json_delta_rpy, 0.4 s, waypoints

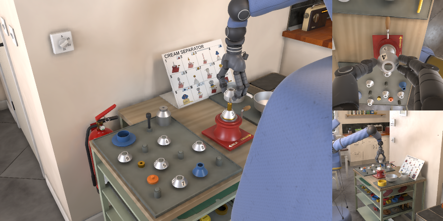R 705 -184 231, 0 0 -100, -98 -20 0, 53, tips 0 -38 177, 15 37 178, -15 37 178. Base. Camera -289 521 849, 80 -33 -51, -39 -92 -3

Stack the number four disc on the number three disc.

{"arm": {"position": {"x": 0.5, "y": 0.4, "z": -37.3}, "rotation": {"roll": 0.0, "pitch": -0.2, "yaw": 0.0}, "grip": 0.25, "thumb": {"thumb_x": 0.0, "thumb_y": 5.5, "thumb_z": -0.9}, "index": {"index_x": 0.0, "index_y": -4.8, "index_z": -0.8}, "middle": {"middle_x": 0.0, "middle_y": -4.7, "middle_z": -0.7}}}
